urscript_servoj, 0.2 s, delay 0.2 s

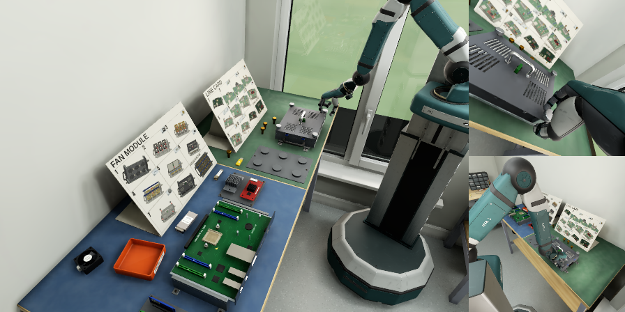R joints 84 42 131 -30 0, 125 -445 68, 0 0 -100, 11 -99 0, 19, tips 15 24 124, 16 72 126, 6 43 74. Torso joints 805. Base. Camera 1393 147 832, -57 -54 -62, -69 72 0
servoj([1.4606, 0.7338, 2.2838, -0.5224, -0.0013])
rq_move(205)
set_thumb([0.015, 0.024, 0.124])
set_index([0.016, 0.072, 0.126])
set_middle([0.006, 0.043, 0.074])
set_torso([0.805])
set_base([0.000, 0.000, 0.0000])

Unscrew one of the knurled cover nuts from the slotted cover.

servoj([1.4817, 0.7442, 2.2441, -0.4929, 0.0025])
rq_move(213)
set_thumb([0.015, 0.024, 0.125])
set_index([0.016, 0.064, 0.124])
set_base([0.000, 0.000, -0.0003])
